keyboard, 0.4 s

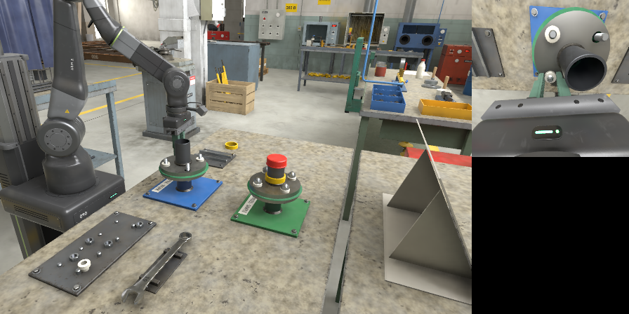R -175 402 962, 0 100 0, -25 0 -97, 23. Base. Camera 523, 1 40 92, 100 -3 0

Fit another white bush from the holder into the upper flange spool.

> a1 f8 e10 x23
